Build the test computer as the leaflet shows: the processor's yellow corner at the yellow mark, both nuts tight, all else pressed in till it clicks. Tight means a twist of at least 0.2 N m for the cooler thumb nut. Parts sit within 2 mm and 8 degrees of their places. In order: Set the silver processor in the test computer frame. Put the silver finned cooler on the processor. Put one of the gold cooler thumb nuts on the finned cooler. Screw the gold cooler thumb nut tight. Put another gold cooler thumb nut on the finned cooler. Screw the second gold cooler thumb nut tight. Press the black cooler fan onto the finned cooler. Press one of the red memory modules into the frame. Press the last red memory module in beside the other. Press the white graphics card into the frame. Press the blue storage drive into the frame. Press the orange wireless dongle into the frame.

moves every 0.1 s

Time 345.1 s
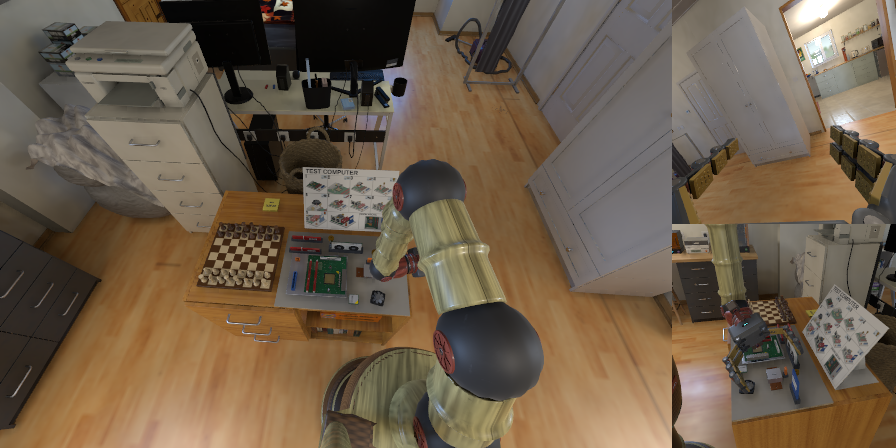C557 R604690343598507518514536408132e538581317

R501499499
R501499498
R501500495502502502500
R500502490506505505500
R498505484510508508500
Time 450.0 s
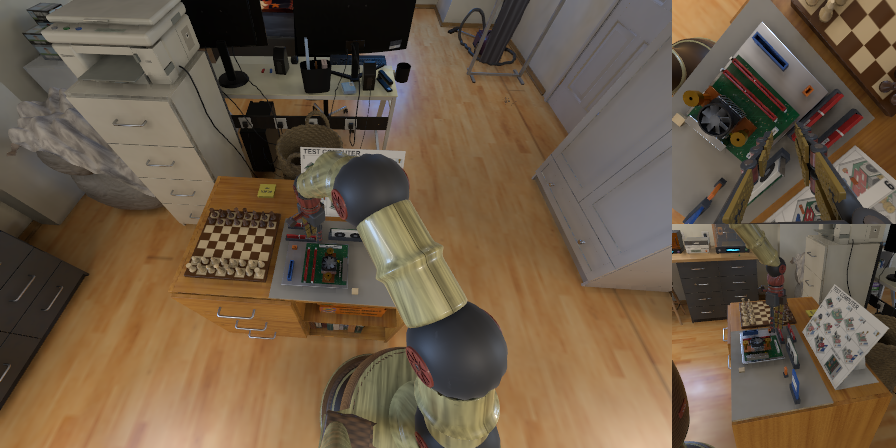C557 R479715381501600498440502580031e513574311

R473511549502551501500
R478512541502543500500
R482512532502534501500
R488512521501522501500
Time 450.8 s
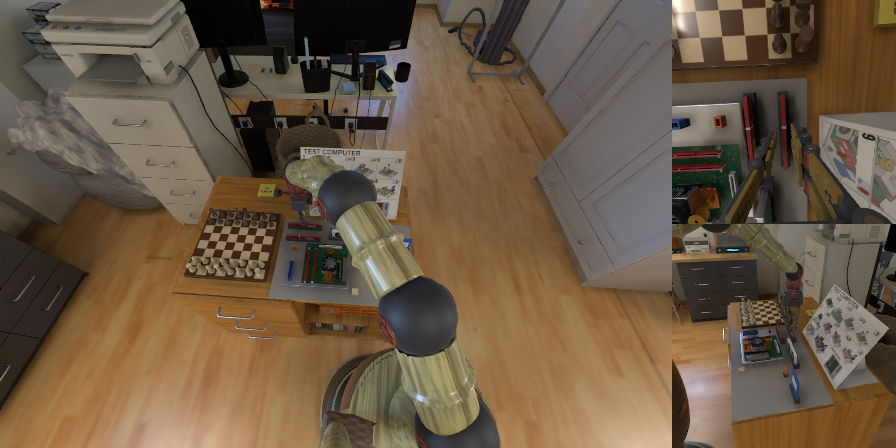C557 R468725401500600499508501600023e506594324

R501498499
hold
R500500499
R501502499
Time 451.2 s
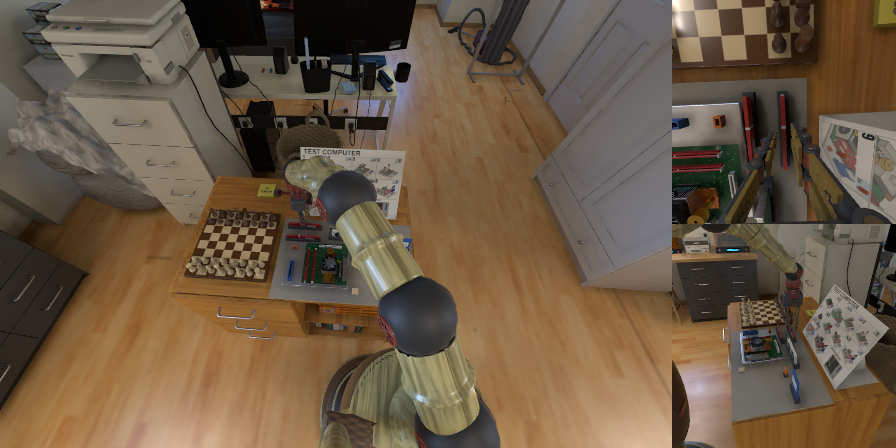C557 R468725402501600499508501600023e506595324

R501507499
R501511499
R501511498
R501506498
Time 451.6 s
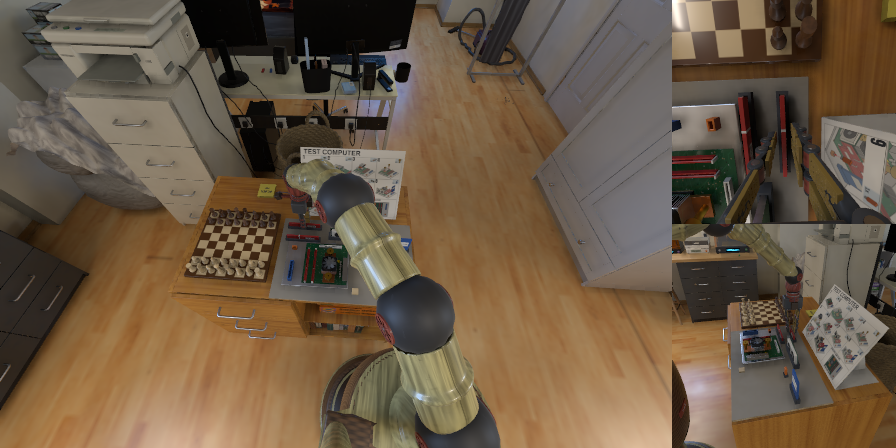C557 R468729402501600499508501600023e506597325

R501502499501500500477
hold
hold
hold
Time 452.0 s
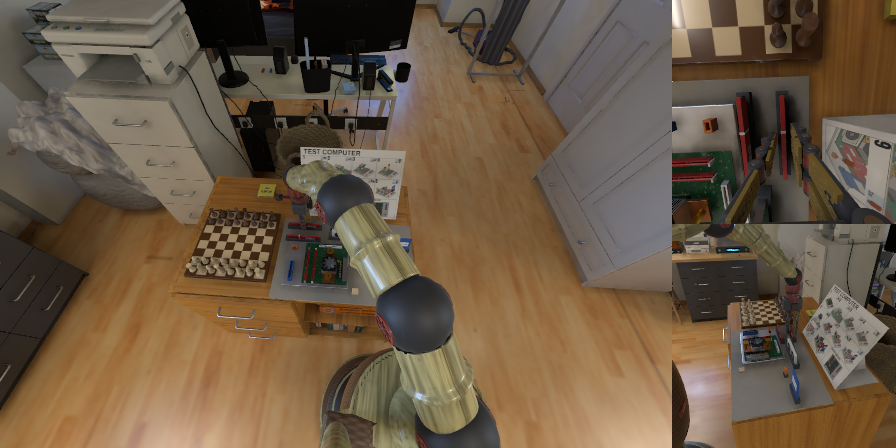C557 R468730402501600500508500600020e505598325

hold
hold
hold
hold
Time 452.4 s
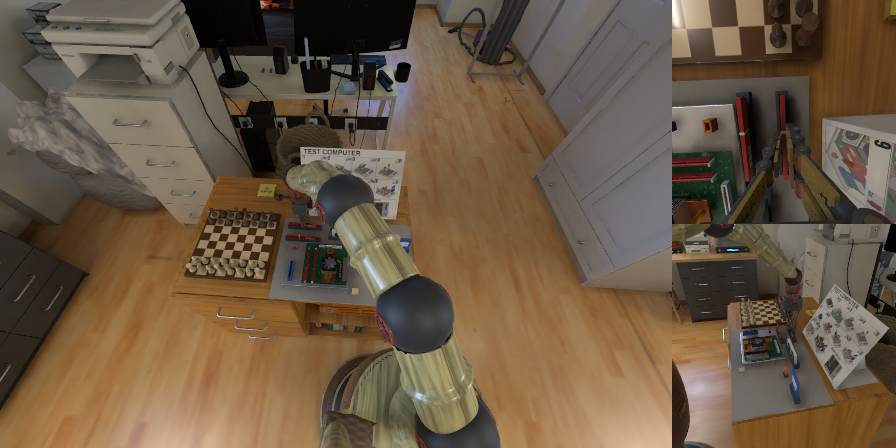C557 R468730402501600500508500600006e505598325

hold
hold
R500493498
R500486498
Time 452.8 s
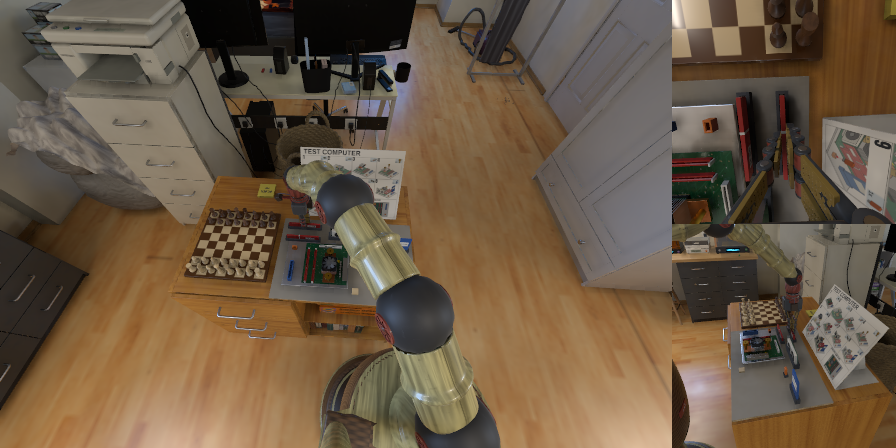C557 R468730401501600500508500600006e506598325

R501478497500498501500
R502472493500495501500
R505471483500488500500
R508475469500478499500
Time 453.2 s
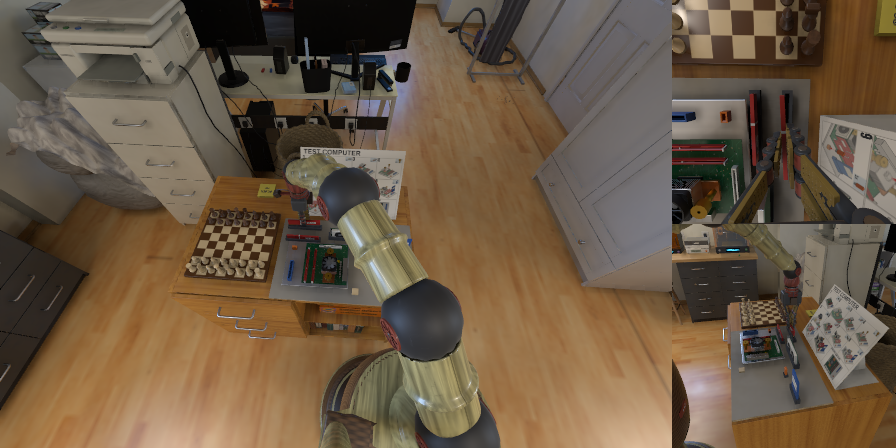C557 R469721399500600501500499600006e507589321

R512482457499466499500
R513487451499456500500
R514492449499449500500
R515495448499446499500
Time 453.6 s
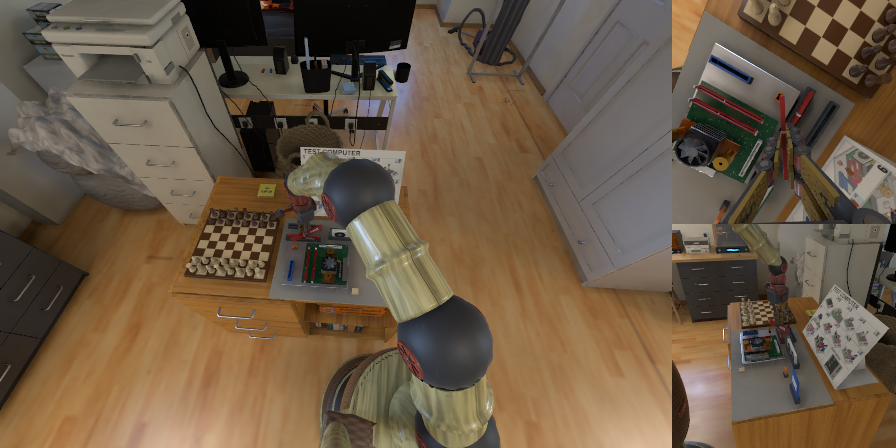C557 R473716381500600501445499584006e510575311

R514497449499447499500
R513499451499449499500
R512502456499456500500
R511505464499466500500
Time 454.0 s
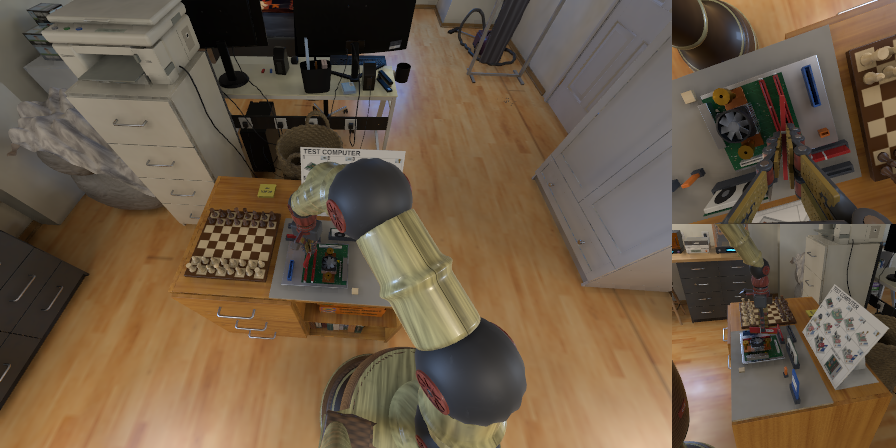C557 R478716362500600501404500528006e512566301

R507507475499478500500
R504509486499488500500
R502507494
R501503498
